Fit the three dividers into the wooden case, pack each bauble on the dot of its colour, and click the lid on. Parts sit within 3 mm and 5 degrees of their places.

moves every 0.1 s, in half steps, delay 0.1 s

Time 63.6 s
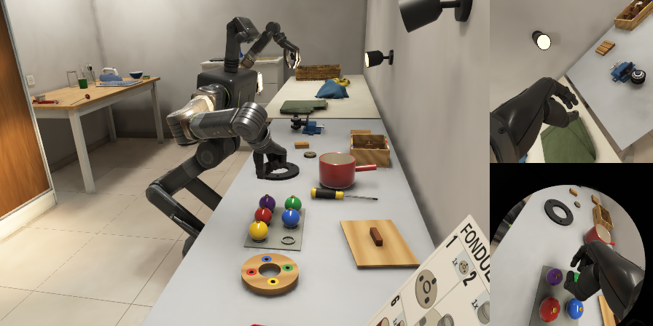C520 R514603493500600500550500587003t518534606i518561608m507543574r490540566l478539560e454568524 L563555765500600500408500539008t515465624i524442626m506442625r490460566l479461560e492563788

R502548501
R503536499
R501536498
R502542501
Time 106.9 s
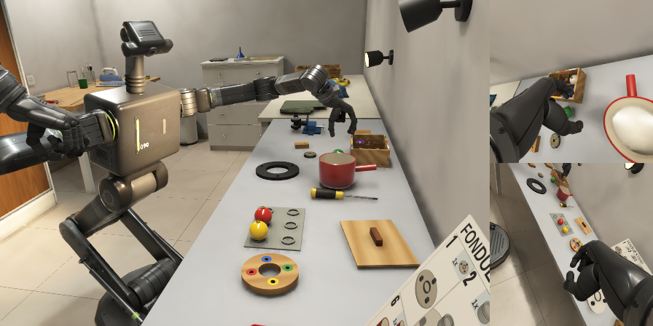C520 R414554414500600500593500537001t518534607i519559608m507543574r490540566l478539560e349559434 L589592567499600499409499458061t515490624i524413626m506414625r490460566l479461559e522560620

L571500555501458498500i500502500m500501500
L547498558501460498500t500501500
L524498565497460501500
L507496568494460504500
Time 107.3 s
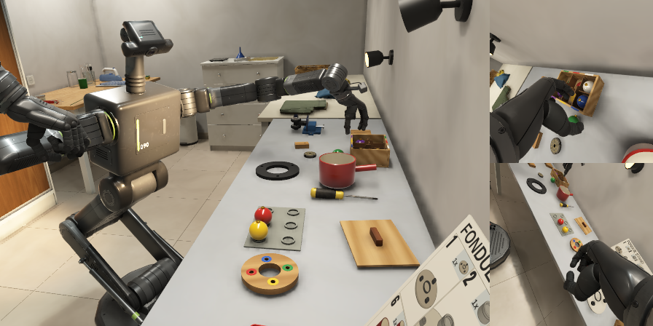C520 R415555414500600500593500537001t518534607i519559608m507543574r490540566l478539560e349559434 L599592576499600500422499438061t515491624i524415626m506415625r490460566l479461560e523559614

L489498568488462507500
L477500566483466512500
L465506563479472516500
L462516559479474516500e490506553
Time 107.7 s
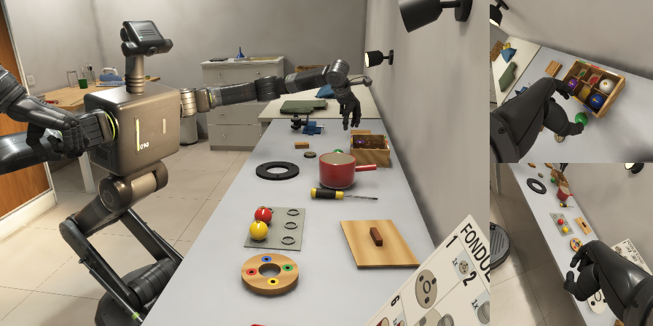C520 R414554414500600500593500537001t518534607i519559608m507543574r490540566l478539560e349559434 L596592589493599488441486420062t515492624i524415626m506415625r490460566l479461560e522560620

L467540549480478515500
L476564535486484511500
L486572520492492507500
L494562508
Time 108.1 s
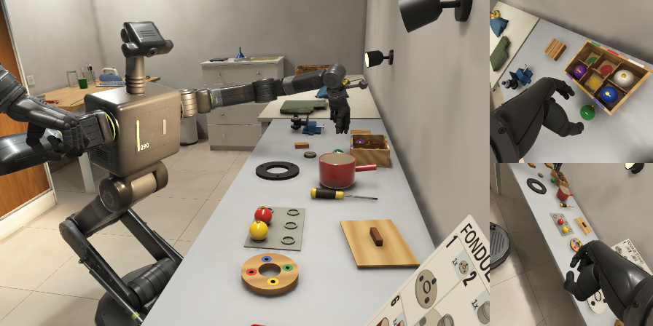C520 R414554414500600500593500537001t518534607i519559608m507543574r490540566l478539560e350560433 L591601596487597477452474416062t515492624i523415626m506415625r490460566l479461560e520563628

R497498501 L499536502
L498514499
hold
L497498501
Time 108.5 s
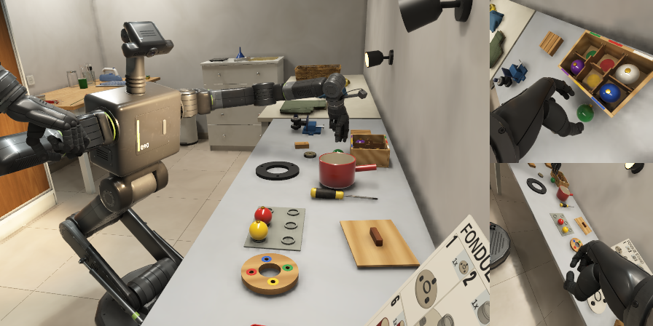C520 R414554414500600500593500537001t518534607i519559608m507543574r490540566l478539560e350560433 L591608596487596477452473416062t515492624i524415626m506415625r490460566l479461560e519566630

hold
L500500500504496500500
L499504493514492503500
L500508487522488504500
L499510484526486506500
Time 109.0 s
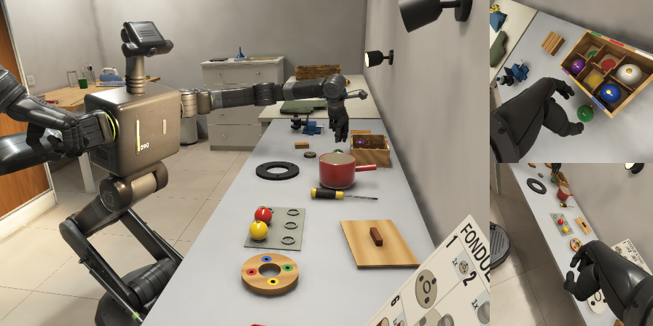C520 R414554414500600500593500537001t518534607i519559608m507543574r490540566l478539560e350560433 L591609596487597482455477413062t515492624i523415626m506415625r490460566l479461560e521566625

L499510484526484506500
L498510486526486506500
L499510488522488504500
L499510493516490503500
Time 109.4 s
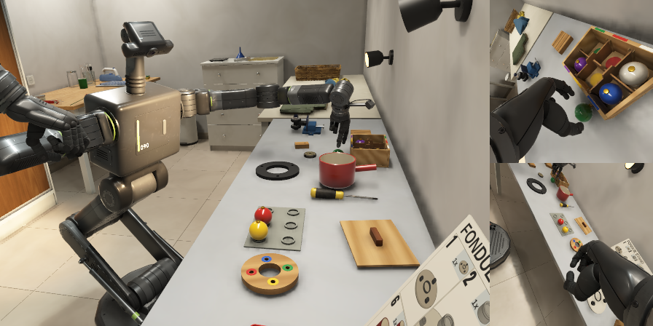C520 R414554414500600500593500537001t518534607i519559608m507543574r490540566l478539560e350560433 L591611593484599497465492407062t515492624i523415626m506415625r490460566l479461560e523566612

L495524496508494502500
L491548500504498502500
L489556504
L491544505
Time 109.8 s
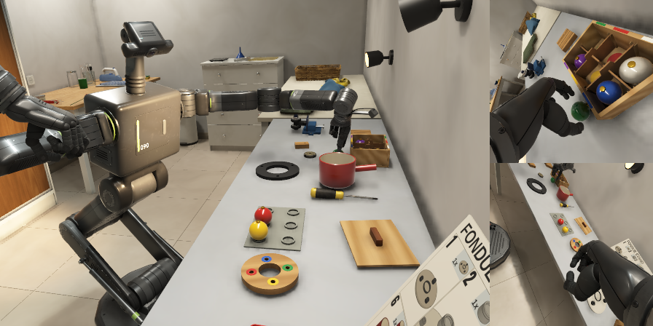C520 R414554414500600500593500537001t518534607i519559608m507543574r490540566l478539560e350560433 L590616592482598502468497405062t515492624i524415626m506415625r490460566l479461560e523569610

L494522504
hold
L497500501
hold
